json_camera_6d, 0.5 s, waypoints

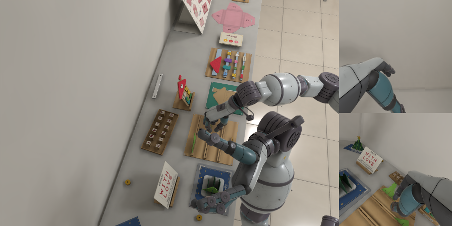R 204 75 1367, -2 63 78, -100 -2 -2, 0, tips 22 44 153, 24 73 155, 9 54 93. L 72 116 614, -92 -16 -35, 6 -96 28, 119, tips 21 14 152, 30 -130 154, 6 -130 154. Base. Camera 1314, -2 -55 -83
{"right": {"position": [0.204, 0.075, 1.367], "rotation": [-0.005, 0.775, -0.632, -1.000, -0.019, -0.015], "gripper": 0.000, "thumb": [0.022, 0.044, 0.153], "index": [0.024, 0.073, 0.155], "middle": [0.009, 0.054, 0.093]}, "left": {"position": [0.072, 0.116, 0.614], "rotation": [0.377, -0.233, -0.896, 0.065, -0.959, 0.277], "gripper": 0.119, "thumb": [0.021, 0.014, 0.152], "index": [0.030, -0.130, 0.154], "middle": [0.006, -0.130, 0.154]}, "base": [0.000, 0.000, 0.000]}

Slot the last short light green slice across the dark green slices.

{"right": {"position": [0.218, 0.007, 1.452], "rotation": [-0.431, 0.715, -0.550, -0.897, -0.404, 0.179], "gripper": 0.000, "thumb": [0.022, 0.042, 0.153], "index": [0.024, 0.074, 0.155], "middle": [0.009, 0.054, 0.093]}, "left": {"position": [0.072, 0.116, 0.615], "rotation": [0.377, -0.233, -0.897, 0.064, -0.959, 0.276], "gripper": 0.119, "thumb": [0.021, 0.013, 0.152], "index": [0.030, -0.130, 0.154], "middle": [0.006, -0.130, 0.154]}, "base": [0.000, 0.000, 0.000]}
